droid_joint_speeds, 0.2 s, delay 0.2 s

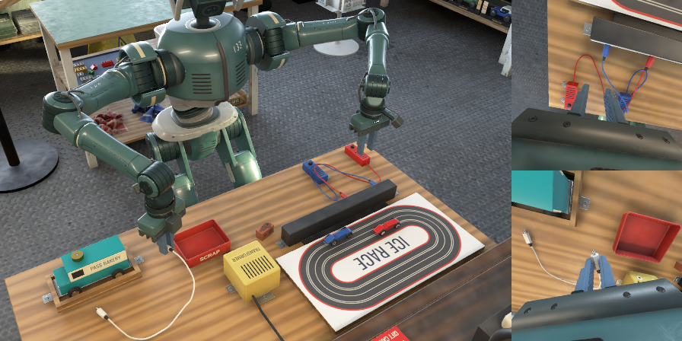R joints 111 55 -120 85 -77 79 0, 507 -360 932, -1 0 -100, -44 90 0, 12. L joints 112 56 -115 101 -79 82 -139, 464 294 944, -1 1 -100, 0 -100 -1, 28. Torso joints 359. Base. Camera 1328 -615 1842, -66 41 -63, 52 85 0

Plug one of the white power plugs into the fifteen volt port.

[-0.08, -0.11, 0.16, 0.06, -0.01, 0.07, -1.18, 1.00, 0.00, 0.00, 0.00, 0.00, 0.00, 0.00, 0.00, 0.74, 0.000, 0.000, 0.000, 0.00]
